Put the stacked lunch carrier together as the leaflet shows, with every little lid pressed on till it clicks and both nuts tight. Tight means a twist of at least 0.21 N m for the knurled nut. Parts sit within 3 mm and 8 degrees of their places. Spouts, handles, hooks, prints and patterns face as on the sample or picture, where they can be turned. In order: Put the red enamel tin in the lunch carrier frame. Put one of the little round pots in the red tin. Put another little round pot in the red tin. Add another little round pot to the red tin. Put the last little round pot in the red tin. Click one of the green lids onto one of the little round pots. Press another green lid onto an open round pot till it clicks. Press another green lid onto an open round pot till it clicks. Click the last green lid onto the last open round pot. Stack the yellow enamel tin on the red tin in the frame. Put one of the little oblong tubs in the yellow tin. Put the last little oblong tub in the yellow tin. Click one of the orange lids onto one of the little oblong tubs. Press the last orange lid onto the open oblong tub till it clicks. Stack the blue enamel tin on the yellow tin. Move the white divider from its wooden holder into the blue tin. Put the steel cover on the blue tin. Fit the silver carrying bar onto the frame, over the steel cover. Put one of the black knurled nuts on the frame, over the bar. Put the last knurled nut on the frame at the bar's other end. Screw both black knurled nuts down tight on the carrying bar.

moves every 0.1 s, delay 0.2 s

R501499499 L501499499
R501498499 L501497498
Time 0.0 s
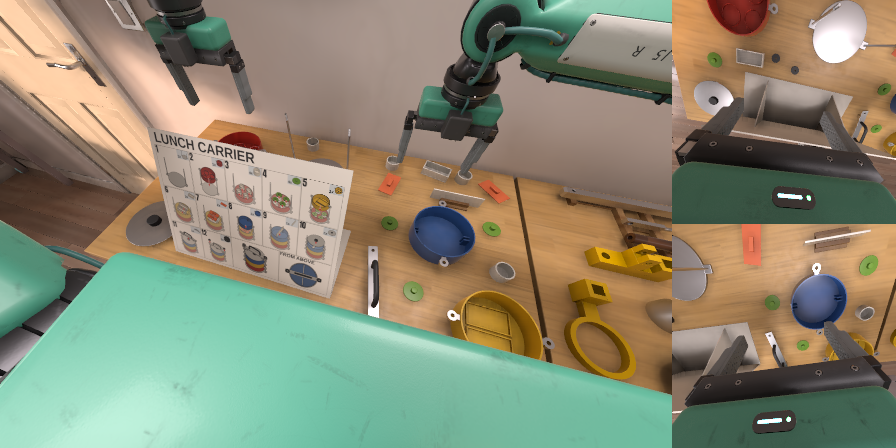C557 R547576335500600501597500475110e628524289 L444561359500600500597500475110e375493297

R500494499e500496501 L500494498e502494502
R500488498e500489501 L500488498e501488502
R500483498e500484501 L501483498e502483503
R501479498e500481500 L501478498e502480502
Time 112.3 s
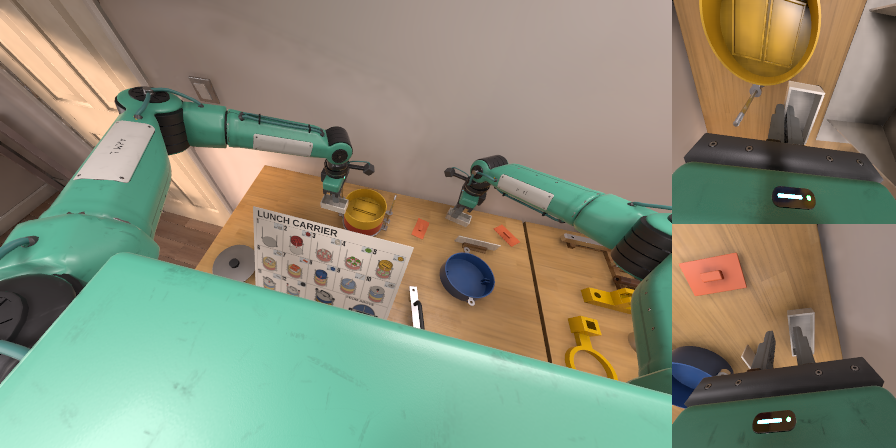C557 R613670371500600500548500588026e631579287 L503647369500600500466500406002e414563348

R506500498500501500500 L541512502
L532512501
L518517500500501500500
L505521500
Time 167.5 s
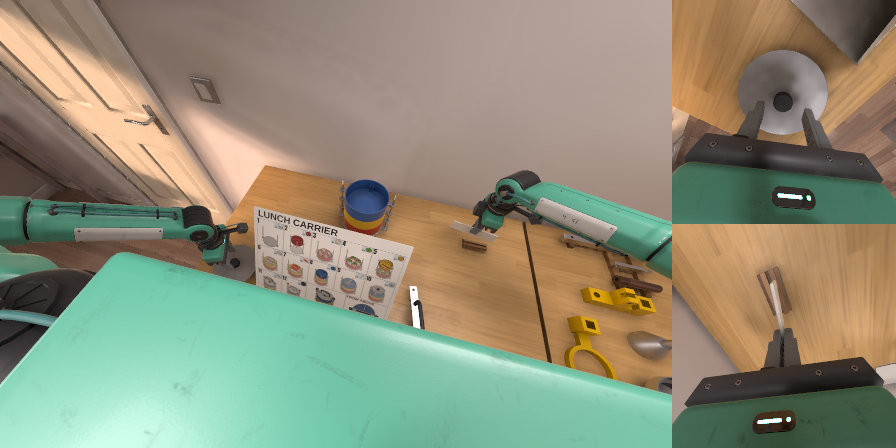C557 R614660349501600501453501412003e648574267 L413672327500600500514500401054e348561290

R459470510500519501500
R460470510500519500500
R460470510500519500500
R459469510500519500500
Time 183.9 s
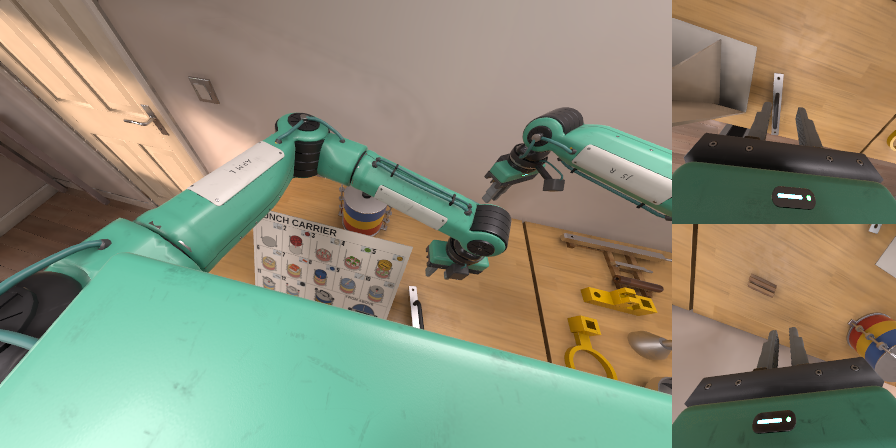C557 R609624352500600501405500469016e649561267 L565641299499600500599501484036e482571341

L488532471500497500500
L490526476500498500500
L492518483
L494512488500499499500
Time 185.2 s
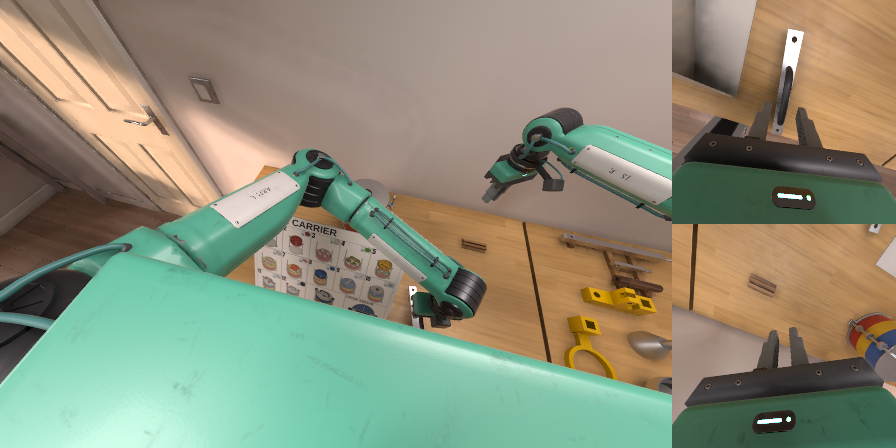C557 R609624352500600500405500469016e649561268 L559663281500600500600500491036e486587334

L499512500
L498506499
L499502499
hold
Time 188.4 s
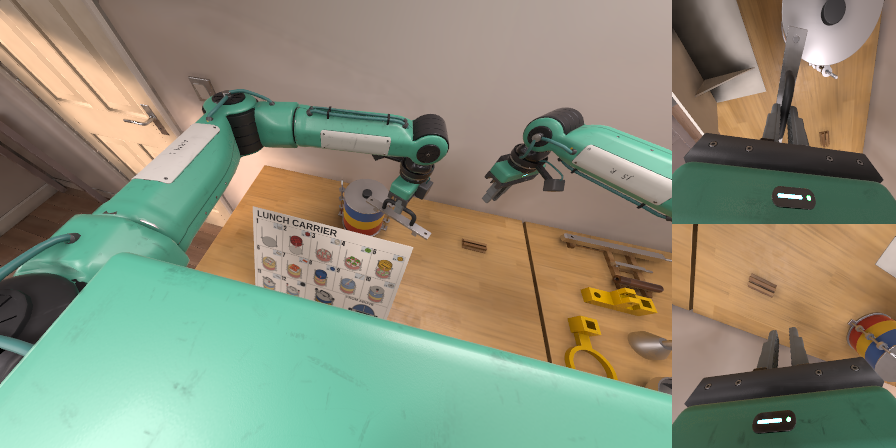C557 R609624351500600501405500469016e649561267 L542622344500600500563500578011e448566351

L473499535501487500500
L477498529500490500500
L484498519500493500500
L490499512501495500500
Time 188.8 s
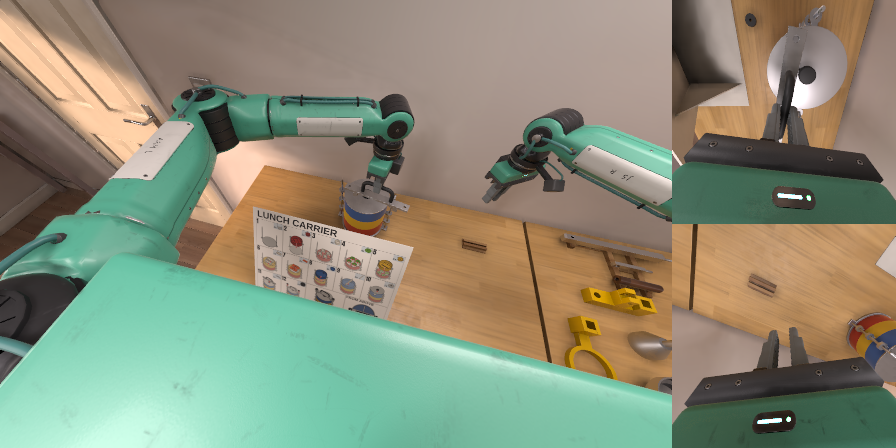C557 R609624351500600500405500469016e649561267 L529622361500600500545500589011e436564351

L495499505
hold
L499498499
hold
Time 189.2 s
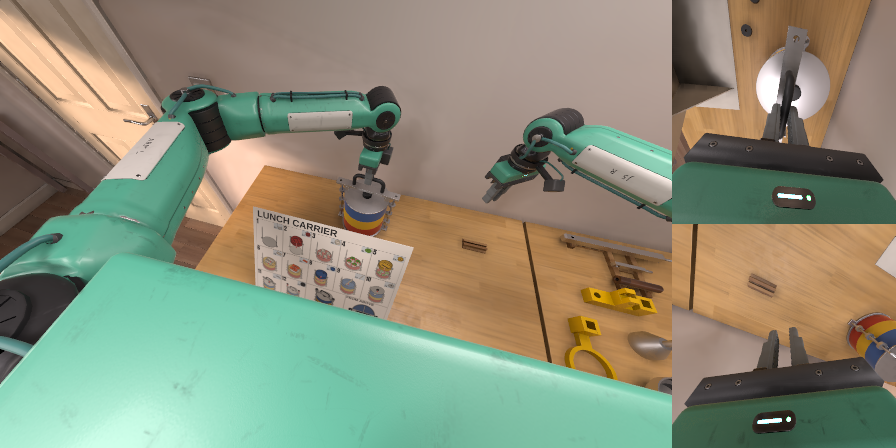C557 R609624351500600500405500469016e649561267 L525622368500600500538500593011e432565351

hold
L499499501
L500499503
L501500504
L500500504
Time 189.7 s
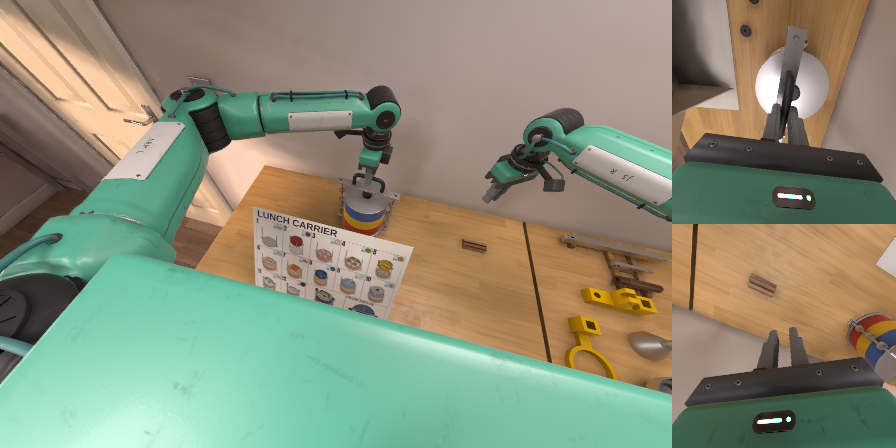C557 R609624351500600501405500469016e649561267 L525622369500600500538500593011e433564351

L500500504
L500499504
L500500504
L500500503
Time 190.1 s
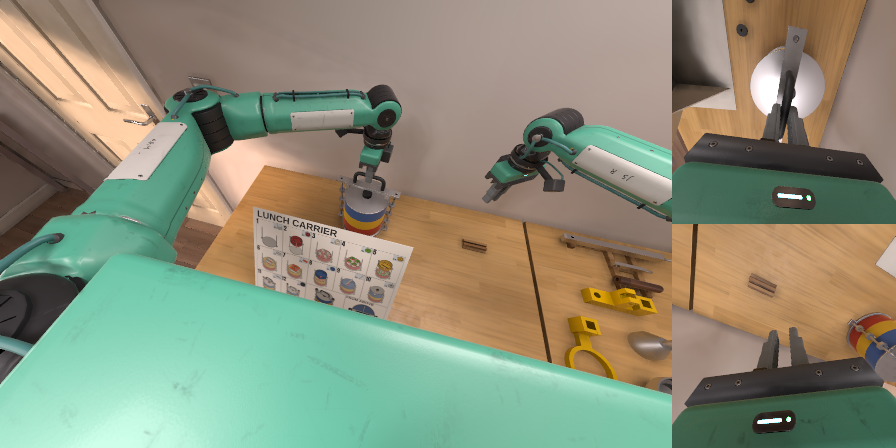C557 R609624351500600500405500469016e649561267 L526623371500600500538500593011e434565351

L500502501
L500503500
L499504499
L498504499
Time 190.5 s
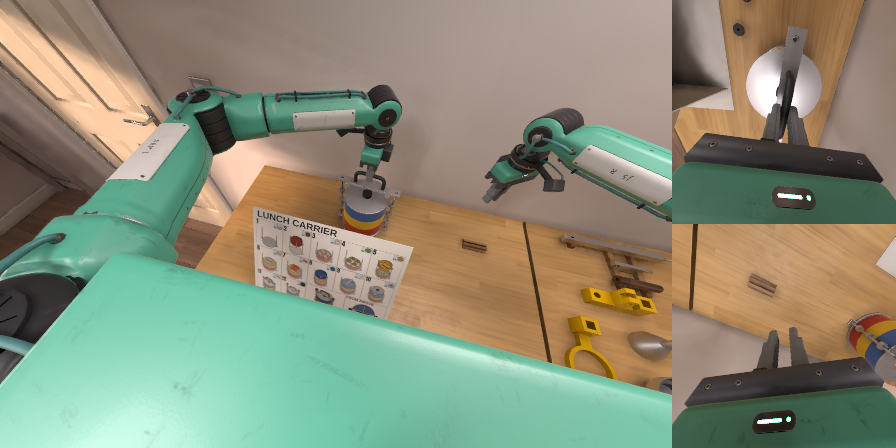C557 R609624351500600500405500469016e649561267 L526624372500600500538500593011e435565351

L498504499
L498503499
L499503499
L499504499
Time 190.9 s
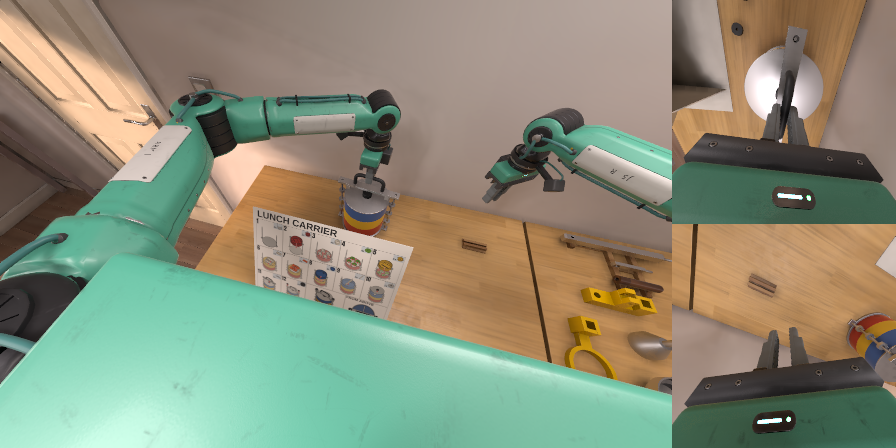C557 R609624351500600500405500469016e649561267 L526627372500600500538500593011e435567351

L499504499
L498504499
L498504499e502500500
L499504499
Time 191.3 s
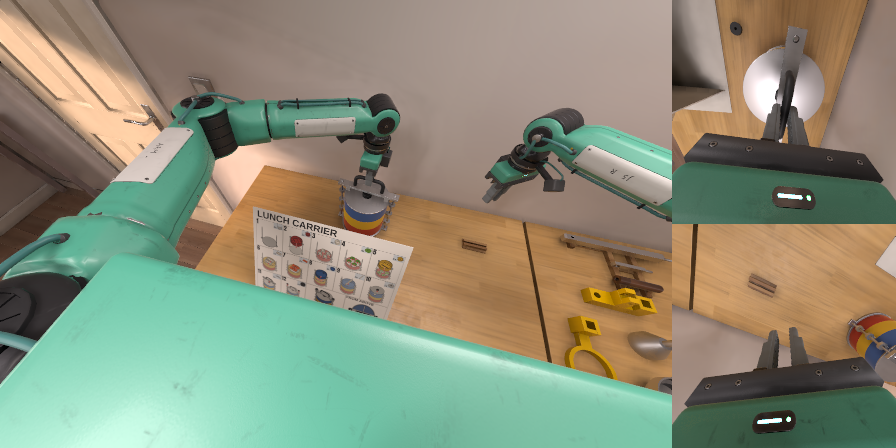C557 R609624351500600500405500469016e649561267 L526629372500600500538500593011e435568351

L499503499
L499504498
L498502499
hold
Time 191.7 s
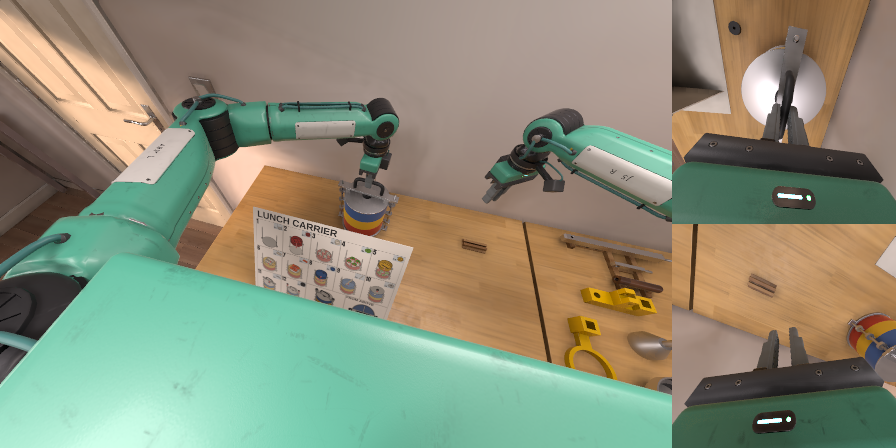C557 R609624351500600501405500469016e649561267 L526631372500600500538500593011e435568351

L499499499
hold
hold
L498499499
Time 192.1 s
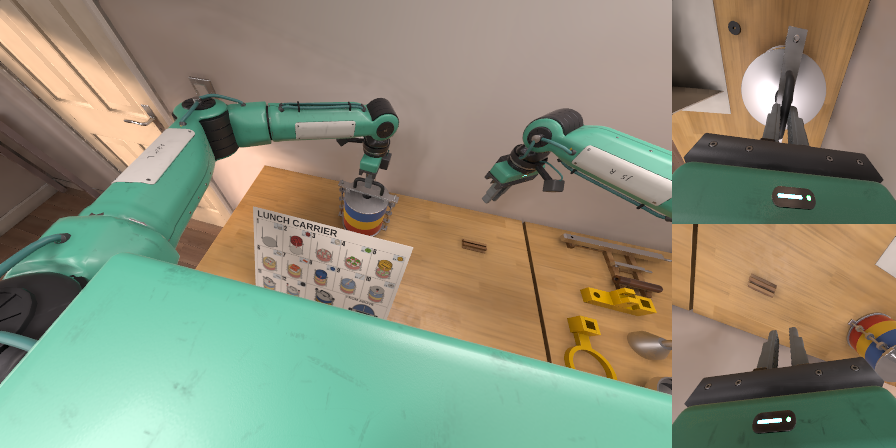C557 R609624351500600500405500469016e649561267 L526631372500600500538499593011e435568351

hold
hold
L498499499500500500512
hold
hold
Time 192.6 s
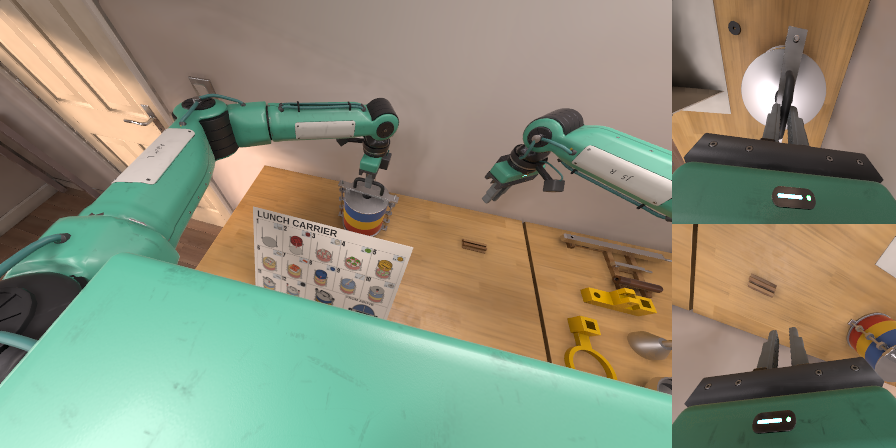C557 R609624351500600501405500469016e649561267 L526631372500600500538499593015e435568351

hold
R495498500500499500500
R488498501500496500500
R477496503500491500500 L499496499
R464495505500486500500 L499489499
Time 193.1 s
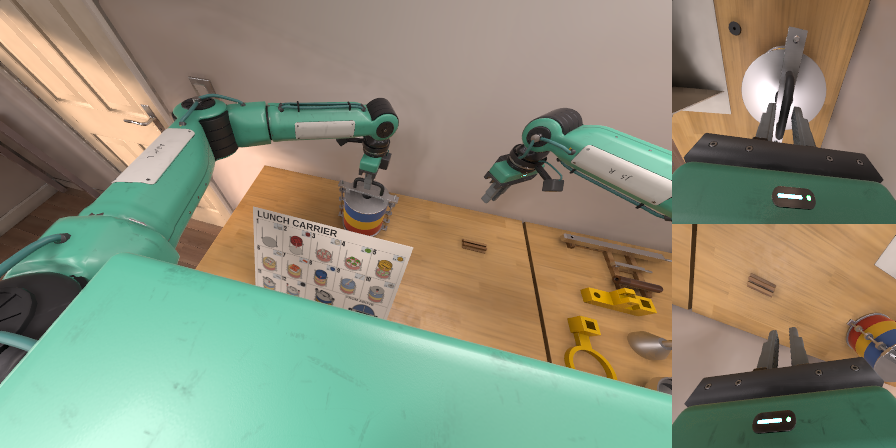C557 R608624352500600500405500468016e649561267 L526631372500600500538500593023e435568351

R456494506500484500500 L493483501
R451494506500482499500 L484480506
R449493507500481499500 L473483511
R449494507500480500500 L462491516
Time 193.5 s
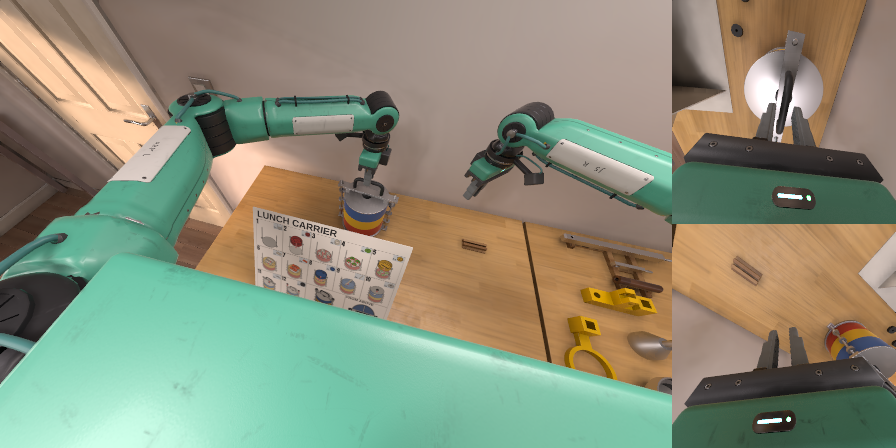C557 R593623354500600500414500449016e645561274 L524626373500600500538500593023e434567351

R449494507500481501500e475498530 L455498519e466498495
R450494507500481500500e473497530 L453500520e466495494
R450493507501481500500e470499530 L452499520
R450494507501481500500e470499528 L453499520
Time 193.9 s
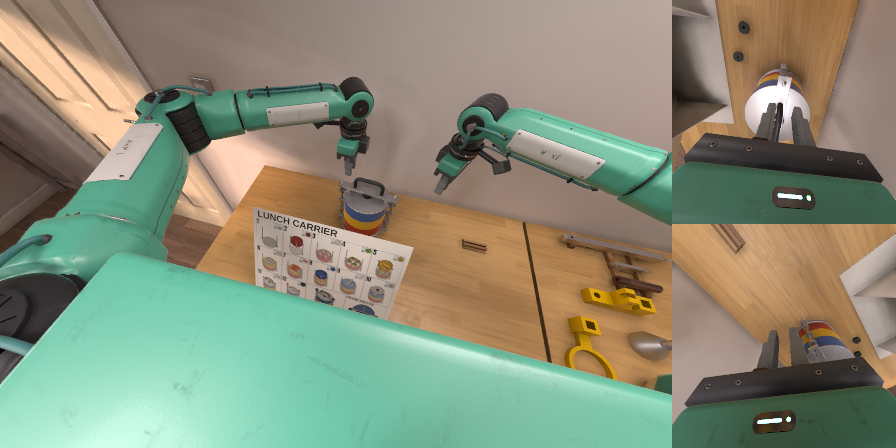C557 R571620358500600500432500426016e636560287 L509623380500600500538499593023e422564349

R450494507500481500500 L454499520
R451494507500481500500 L454499520
R451493507500481501500 L454498520
R452495506500481501500 L456499518e479498491
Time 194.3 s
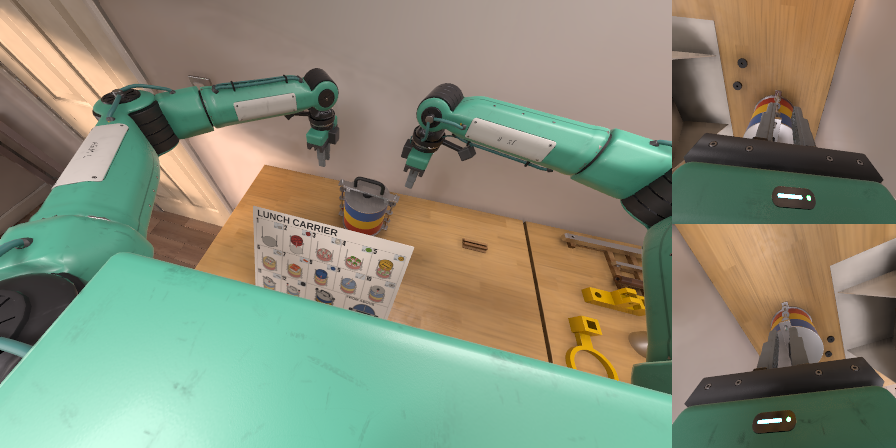C557 R550617361500600500456500410016e623559299 L489622390501600500538499593023e407563346

R454497505501481500500 L461499516e484496493
R457502503501481500500 L468499513
R462508500500481500500 L476500510
R465513498500481500500 L485499507
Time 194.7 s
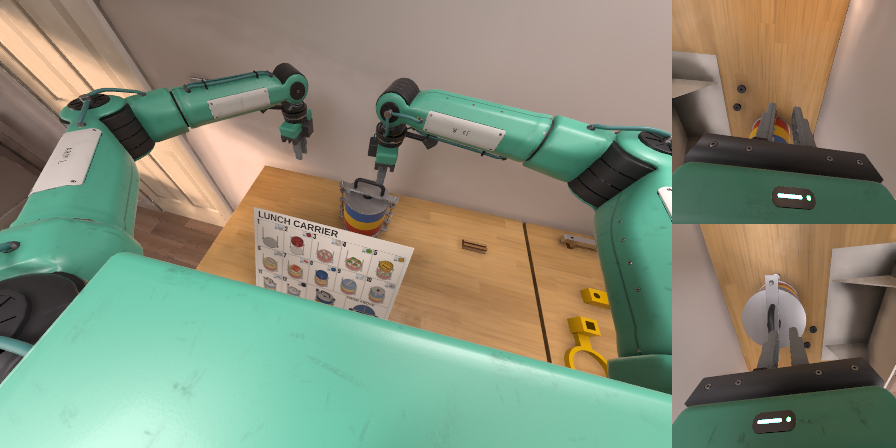C557 R529617364500600501484501401016e608558309 L471623398501600500538500593023e397562341

R469519496500481501500 L492498503
R472525493500481501500 L498498500
R476531490501481500500
R479536488501481500500
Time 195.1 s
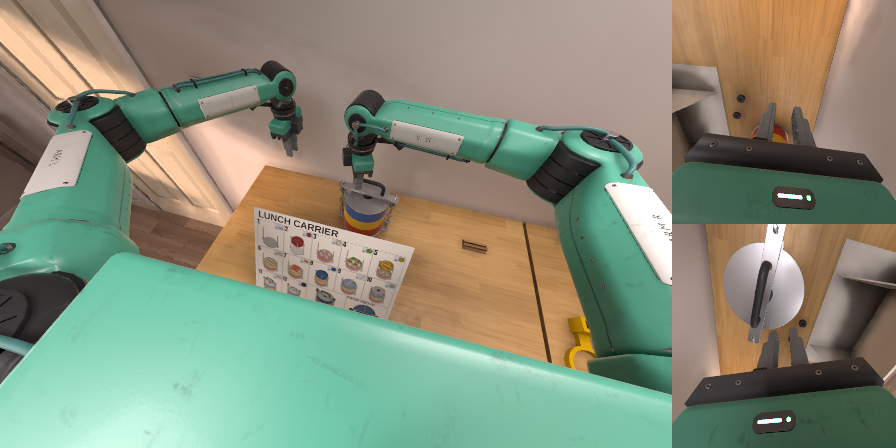C557 R514624364500600500513500401016e595562314 L464623401500600500538500593023e394562339

R482540487500481501534
R484543485500481501500
R484544485500480500500
R484542486501481500500
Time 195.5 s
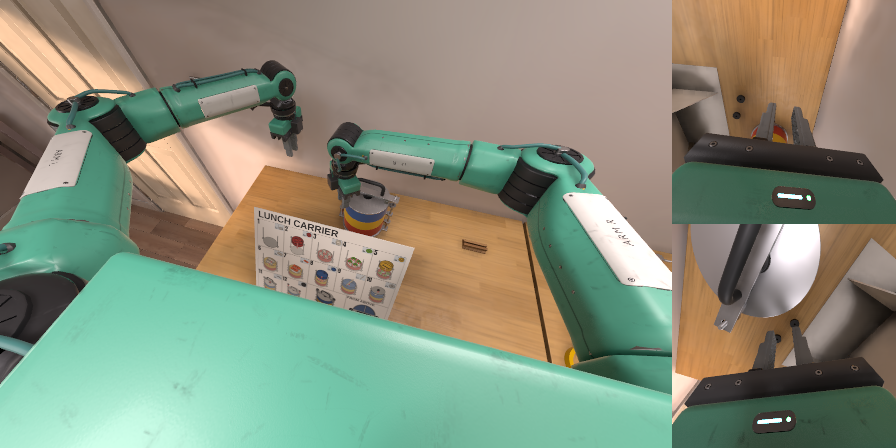C557 R505641359500600500541500409035e587570316 L465623401500600500538500593023e394562339

R484542485501482500500
R485542485500482500500
R486538487500483500500
R489532489500486501500
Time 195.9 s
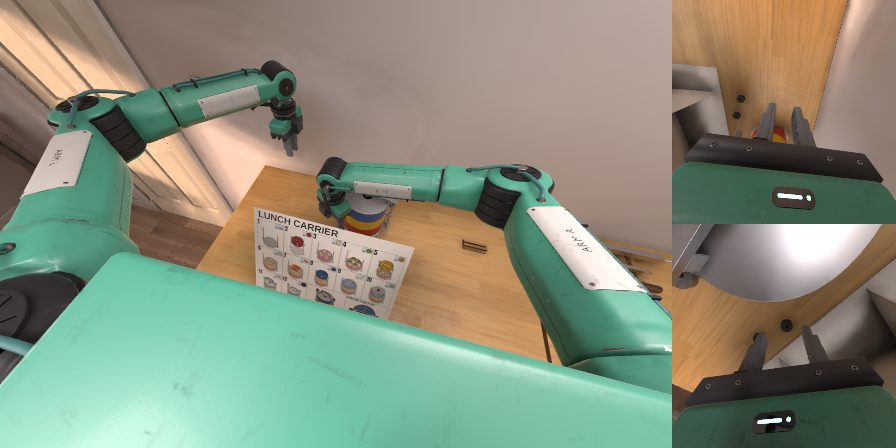C557 R498660353500600501565500424050e581580315 L465623401500600500538500593023e394562339

R491524491500489501500
R495516494501493500500
R497508496501496500500
R499503497500498500500
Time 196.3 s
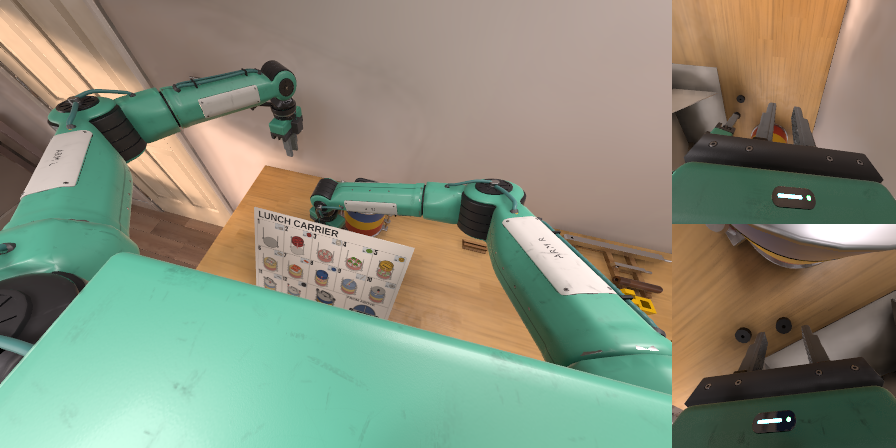C557 R493673350500600500579500438050e574587314 L465623401500600500538500593023e394562339

hold
hold
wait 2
R502498498
R503498498 L503498498
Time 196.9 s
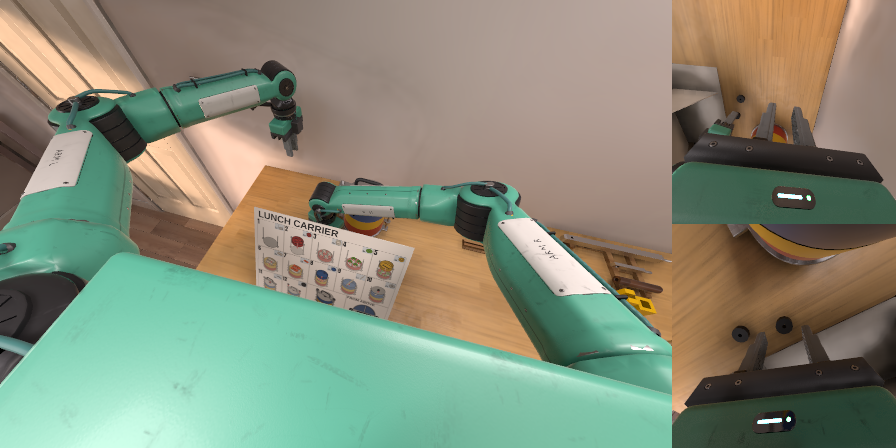C557 R492675349500600501580500440050e573588314 L465623401500600500538500593023e394562339

hold
hold
hold
R500505499
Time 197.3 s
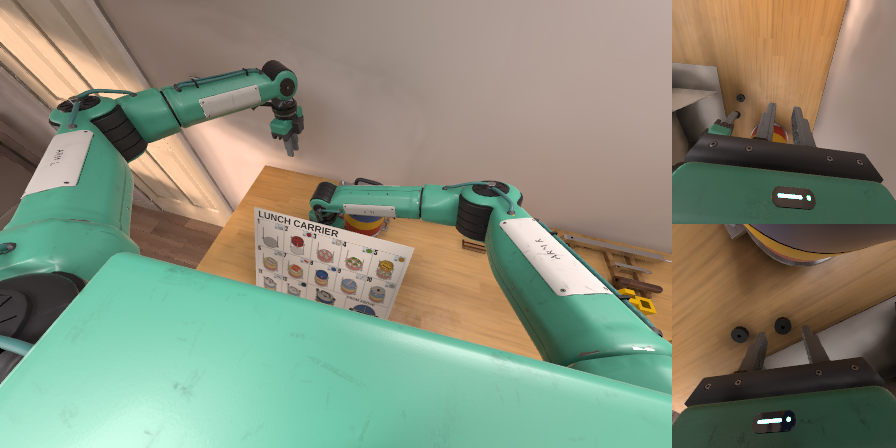C557 R493675349500600501580500440050e574588314 L465623401500600500538500593023e394562340

R500510499
R500514499
R501515500
R501514500
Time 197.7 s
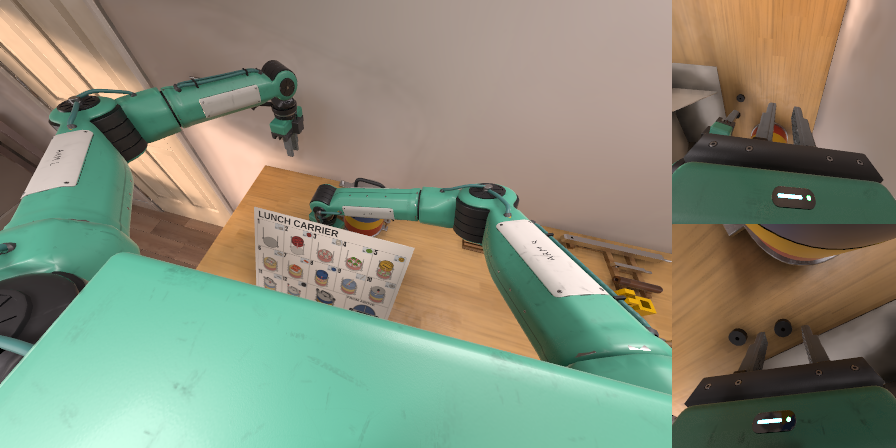C557 R493678349500600500580500440050e573590313 L465623401500600500538500593023e394562340

R501510499
hold
R501500499
R501499499500500500460
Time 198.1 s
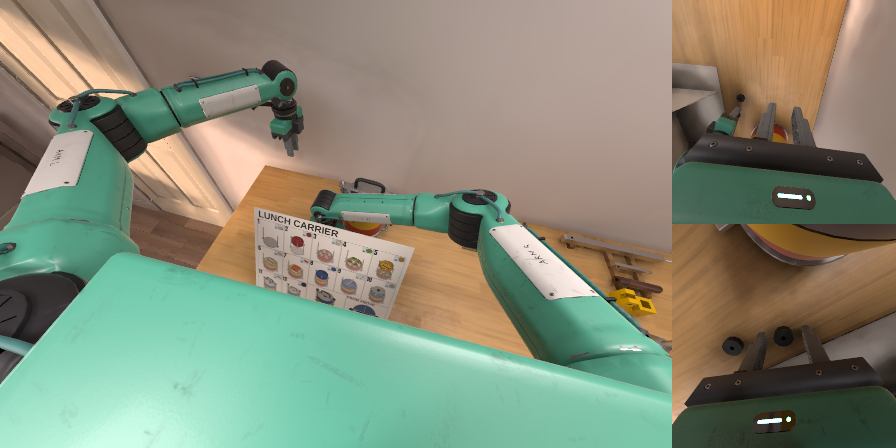C557 R493683349500600500580500440050e571593312 L465623401500600500538500593023e394562340

R501499499500500500460
R500499499500500500460
R500499499500500500490
R500499498500500500490
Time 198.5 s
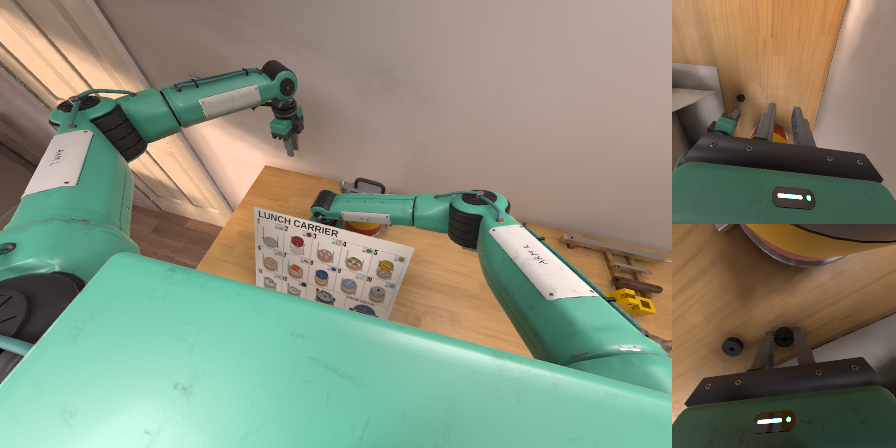C557 R493683349500600500580500440026e571593312 L465623401500600500538500593023e394562340

R501499498501500500490
R501497499
R501491499
R501484500
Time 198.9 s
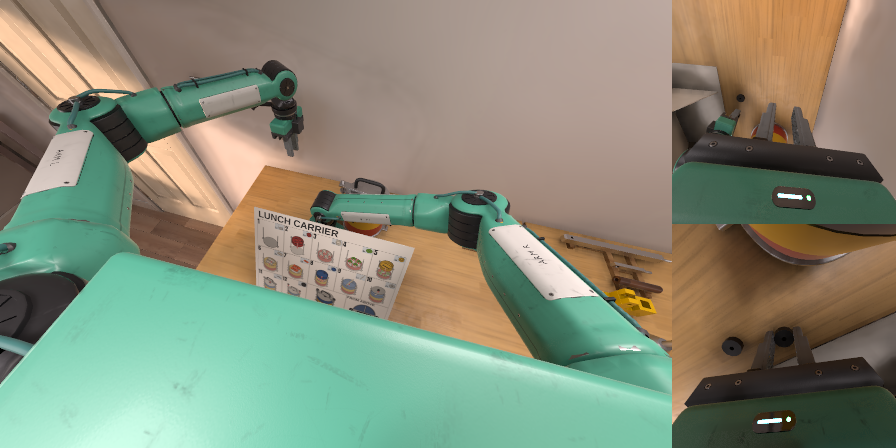C557 R493683349500600501580500440026e571593312 L465623401500600500538500593023e394562340

R501477505
R501471511499499501500
R502462518499498500500
R504457522500497500500
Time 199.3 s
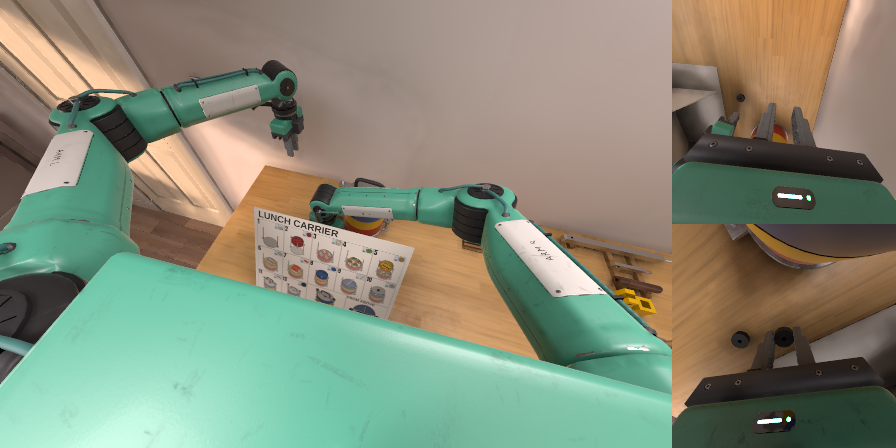C557 R493676351500600501580500440026e572590313 L465623401500600500538500593023e394562340

R507452521500495500500
R511450514500493500500
R517450502500490500500 L501499498
R524453491500487500500
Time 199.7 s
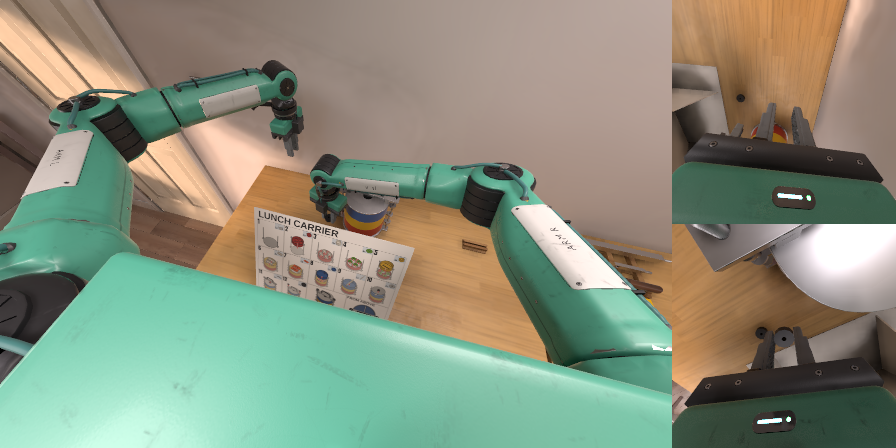C557 R495657360500600500584500445026e574580316 L465623401500600500538500593023e394562339

R532459485500487500500
R539464484500487500500
R545471485500488500500
R548477488499489500500
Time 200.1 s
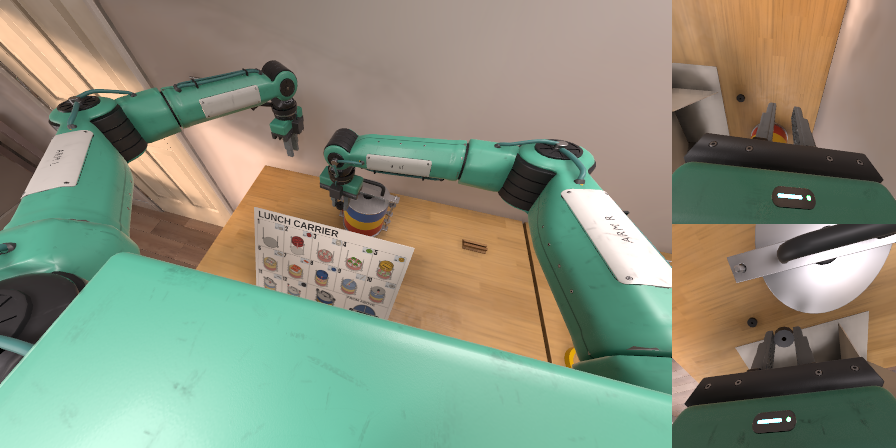C557 R506638357500600501592501461026e586568316 L465623401500600500538500593023e394562340

R550481492499490500500
R551484496500491499500
R551488503500490499500
R548491510499488500500
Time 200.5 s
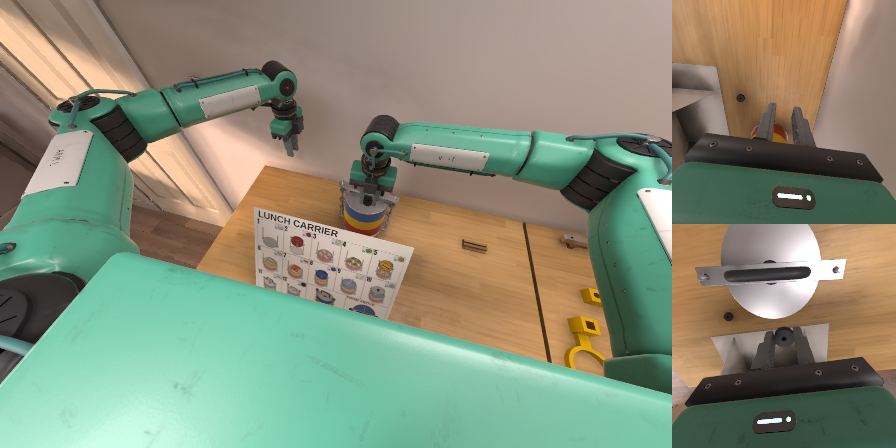C557 R526628353499600501597501477026e606560310 L465623401500600500538500593023e394562340

R538496517500488500500
R526500520500489500500
R515502518500492500500
R507502513501495500500
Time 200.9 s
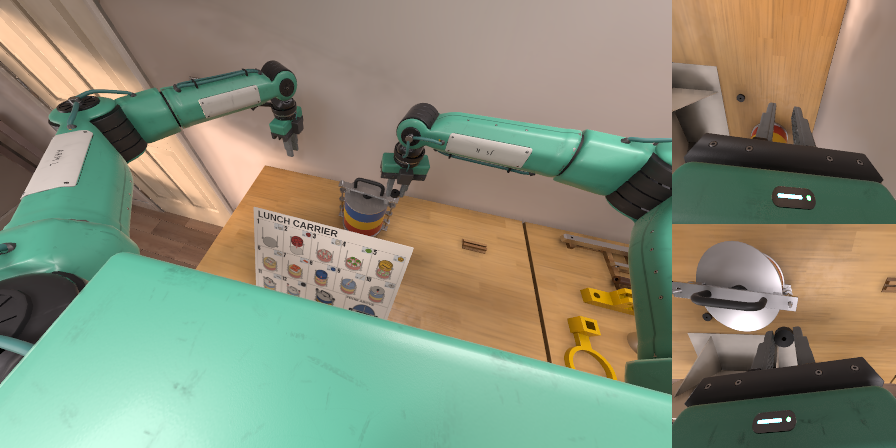C557 R544626359500600501600501494026e618558303 L465623401500600500538500593023e393562340

R503501506501497499500
hold
hold
hold
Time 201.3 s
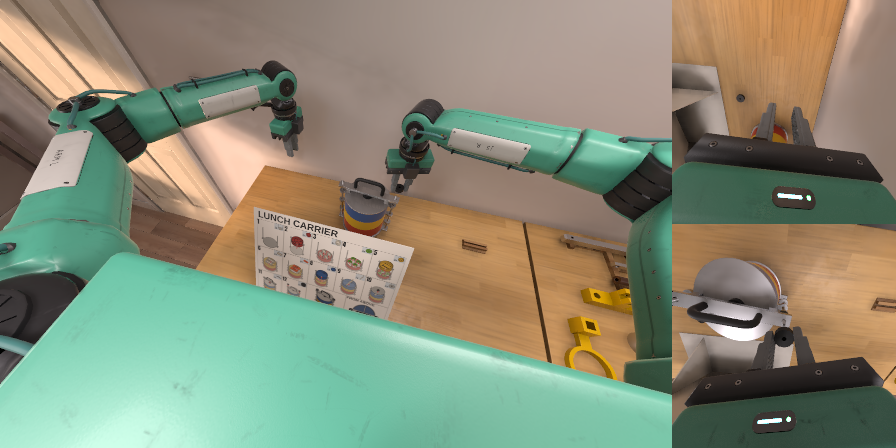C557 R547627364500600501600500501026e618558303 L465623401500600500538500593023e394562339

hold
R501501499
R500503499
R500504499
R500504499
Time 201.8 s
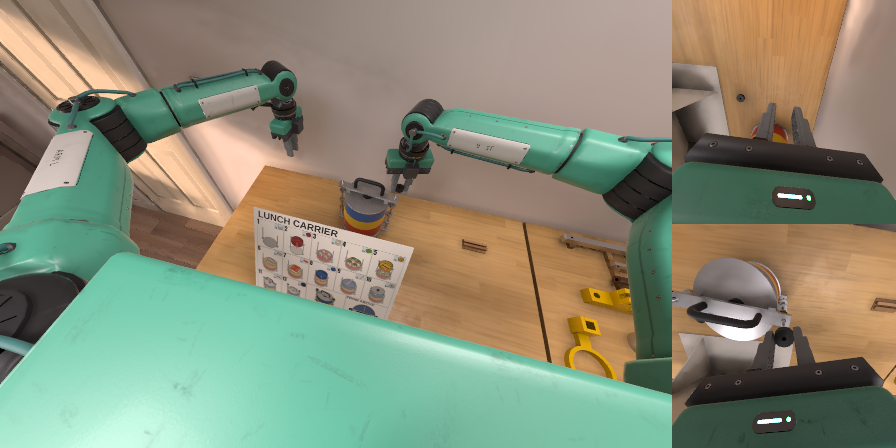C557 R547627364500600501600500501026e618558303 L465623401500600500538500593023e394562340

R501505499
R501505499
R501505498
R500504498
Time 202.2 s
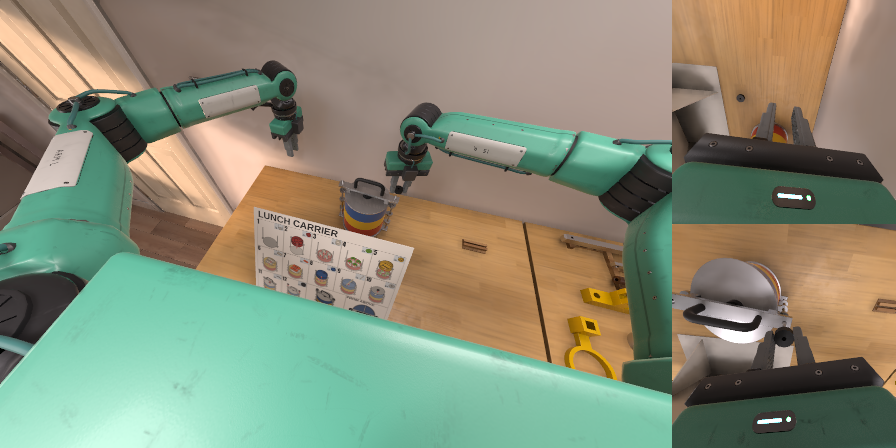C557 R547629364500600501600500501026e617559303 L465623401500600500538500593023e394562339

R500504498
R501505499
R501505499
R501504499
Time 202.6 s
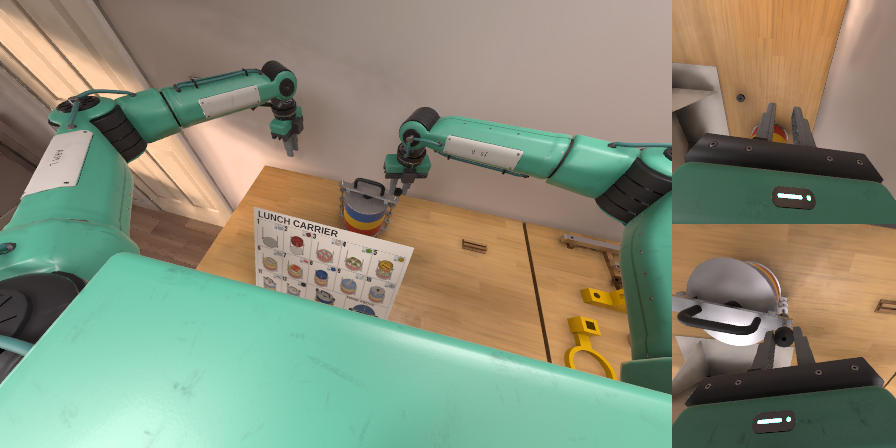C557 R547631364500600501600500501026e617561303 L465623401500600500538500593023e394562339

R500504499
R500504498
R501504498
R501505498
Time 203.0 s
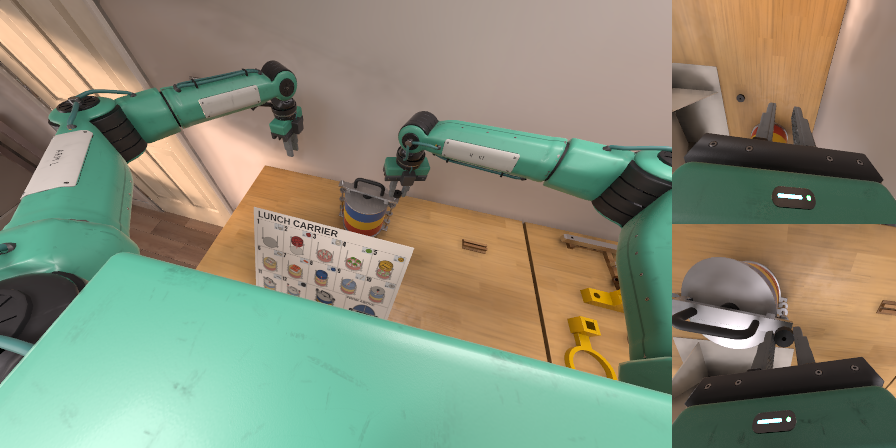C557 R547634364500600501600500501026e617562303 L465623401500600500538500593023e394562339

R501505498
R501504498
hold
R500500498
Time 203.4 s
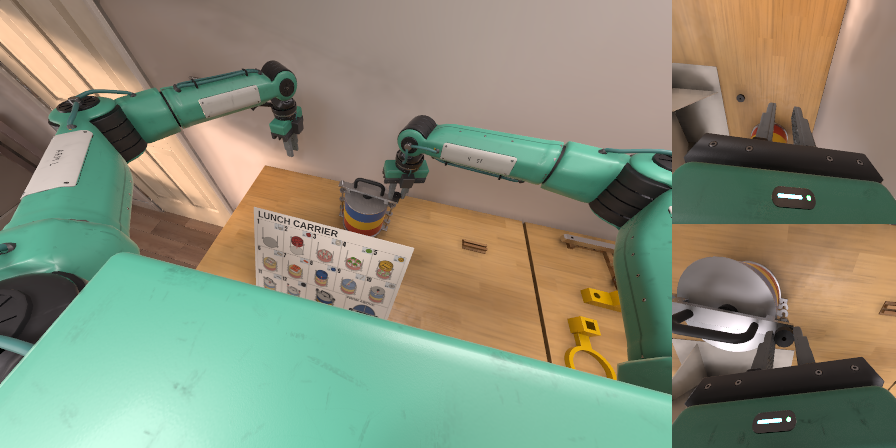C557 R547636364500600501600500501026e617563303 L465623401500600500538500593023e394562339

hold
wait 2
R501499498500500500510 L502504494499503500500
R501499499500497500500 L504511488498506499500
R501499499500482500500 L506521480498509498500
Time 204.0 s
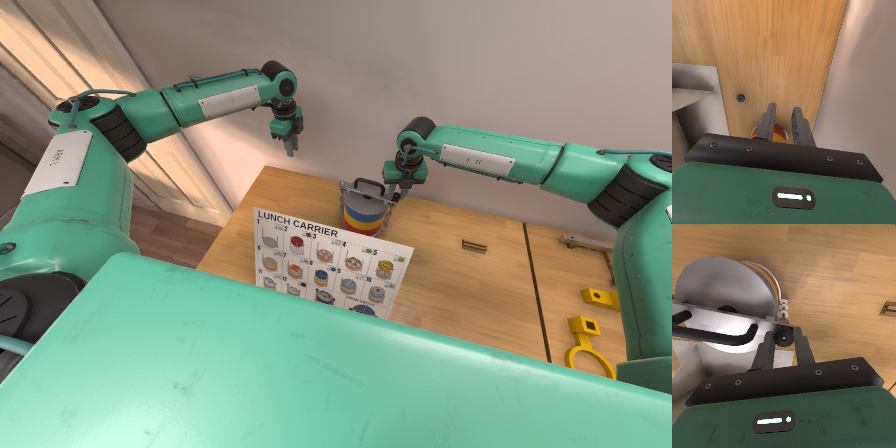C557 R547637364500600501600500501026e617563303 L465623401500600500538500593023e394562339

R501498499500467500500 L508529475498513497527
R500498498500460500500 L509535470497516497500e497515496
R500499498500461500500 L510537467497517497500e499515497
R501500499500475500500 L511538466497517497500
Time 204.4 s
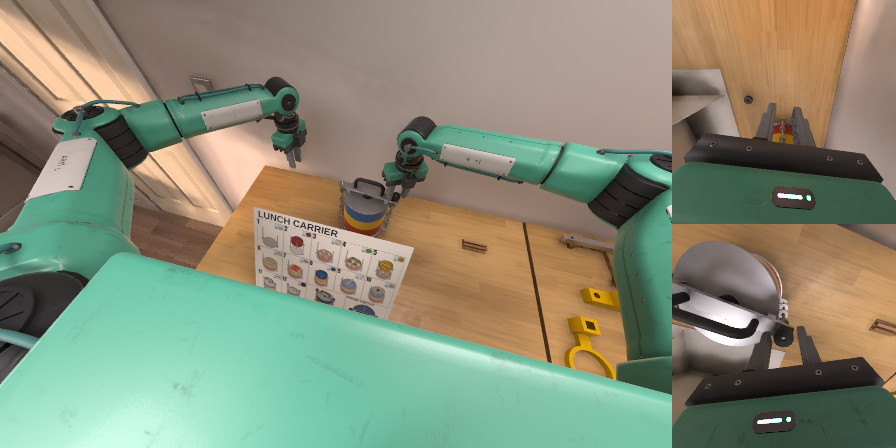C557 R547637364500600501597500526036e617563303 L467632394503600497550501586029e392567338

L511538467496517497500
L510538467496518496500
L510538467497518496500
L509537467497517497500
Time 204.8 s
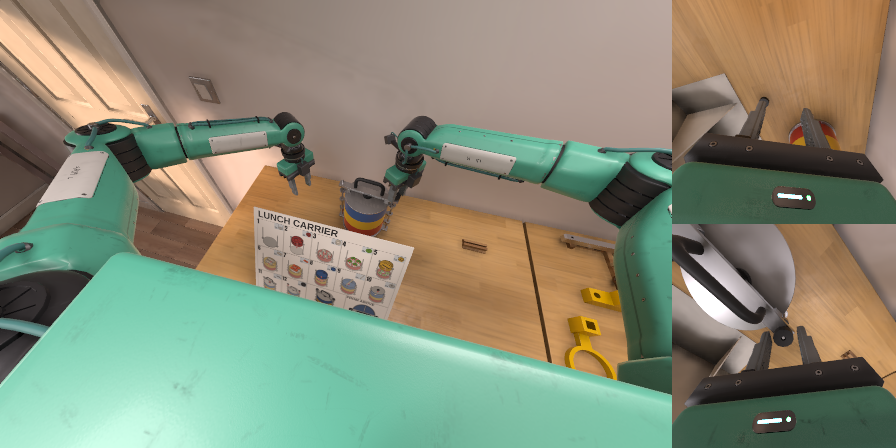C557 R547637364500600501580500560036e617563304 L472649380505599491571503571050e391574336

L509534470497515497500e507516499
L508529474497513497500e508513500
L507524478498511498500
L505517484499508498500
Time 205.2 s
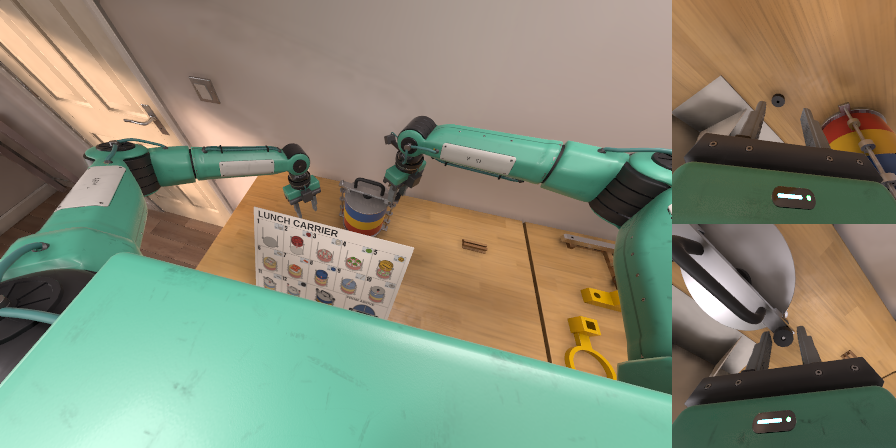C557 R547637364500600501580499559036e617563304 L475665367507599485586501550050e392582335

L503510489499505499500
L502504494
L501501497500501500500
hold
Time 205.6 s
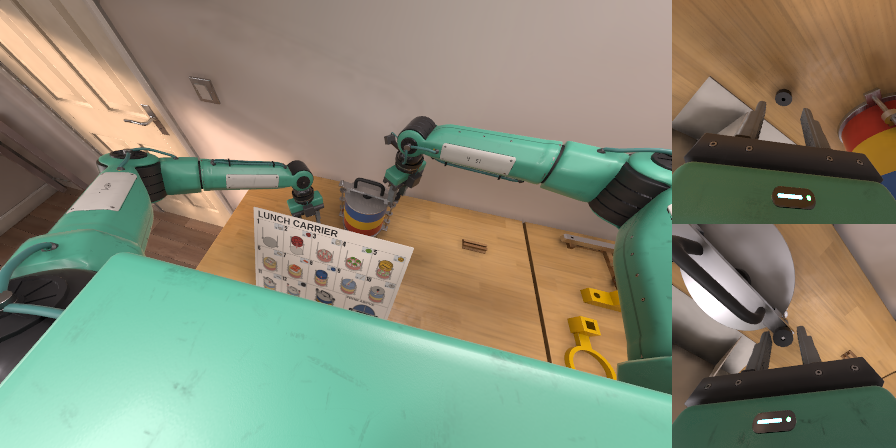C557 R547637364500600501580499559036e616563304 L477674360508598481592500539050e394586334

hold
L500503499
L500509499
L500514499
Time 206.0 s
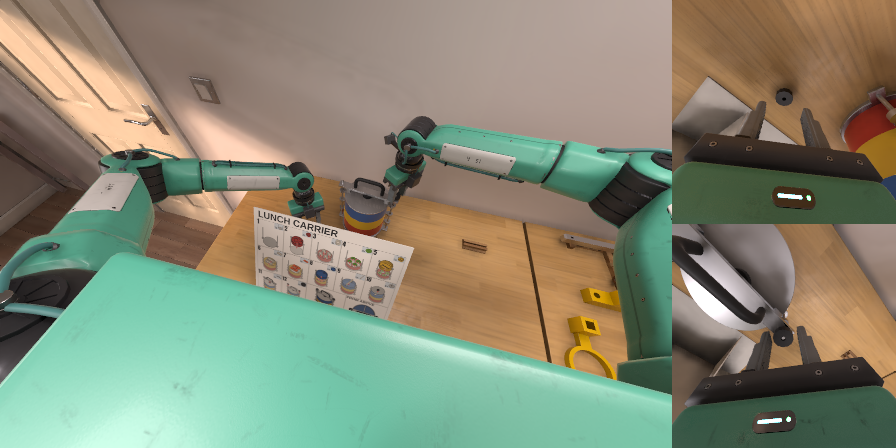C557 R547637364500600501580499559036e616563304 L478674360508598481592500538050e394586334

L499515499
L499513499
L500509499
L500504499
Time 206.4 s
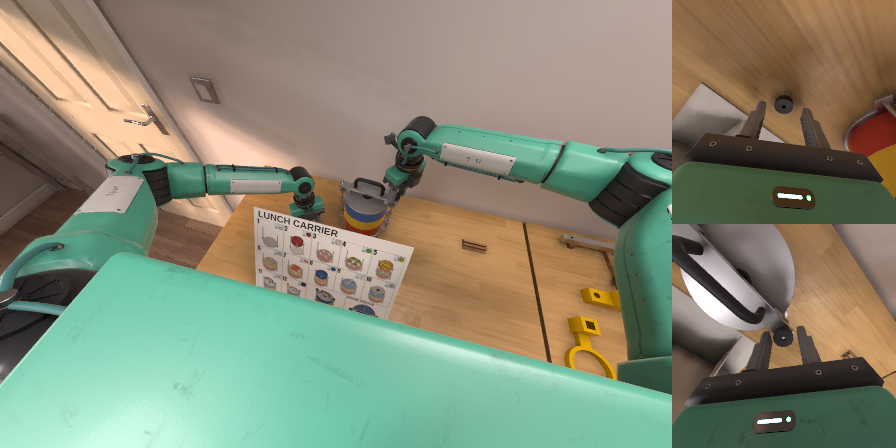C557 R547637364500600501580499559036e616563304 L477680360508598481592500538050e395589334

hold
hold
L501499499500500500460
L501499499500500500460
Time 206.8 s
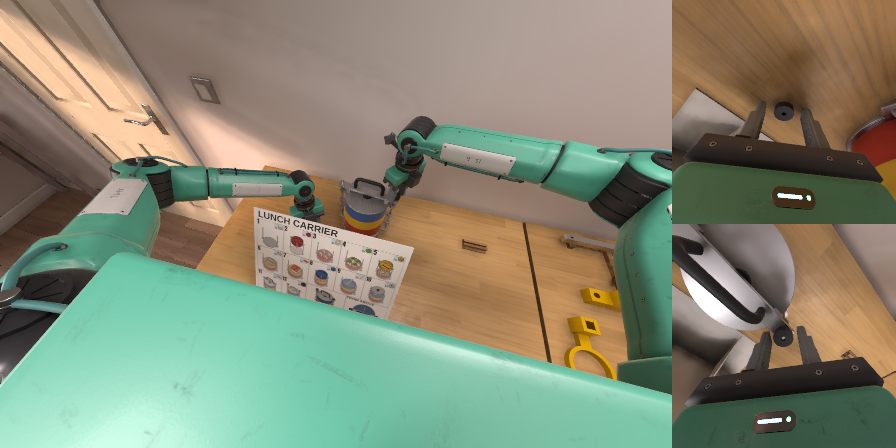C557 R547637364500600501580499559036e616563304 L477682360508598481592500538050e396590333

L500499499500500500460
L500499499500500500473
hold
hold
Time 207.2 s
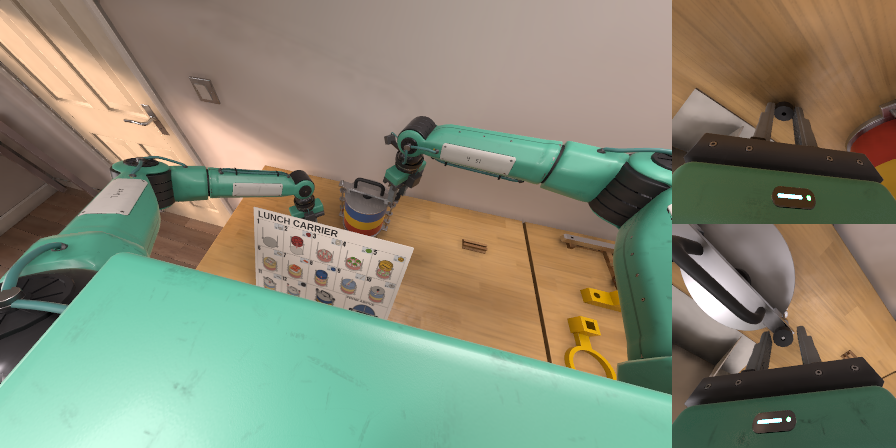C557 R547637364500600501580499559036e616563304 L477682360508598481592500538026e396591333

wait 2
L500495498
L500487498
L502479501500498500500e499490504
L506473503500494500500e499487505
L511468505500489500500
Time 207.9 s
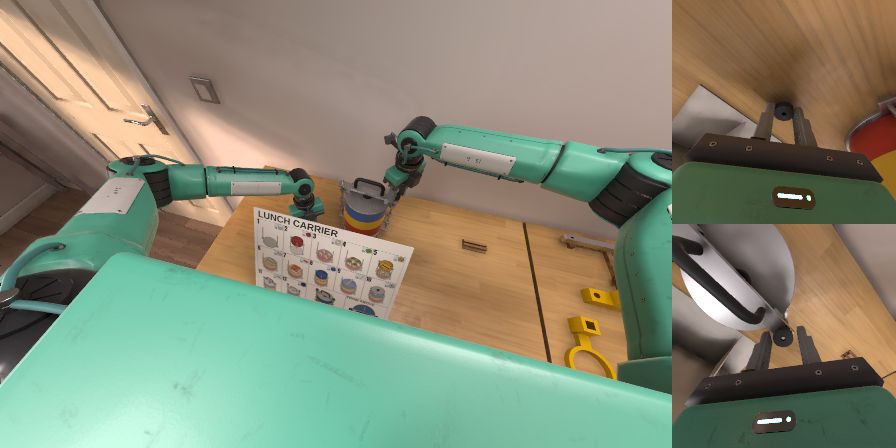C557 R547637364500600501580499559036e616563304 L477679359508598481592500538026e395590333

L514464509500485500500
L517461510500482500500
L518460510500481500500
L518459511500481500500
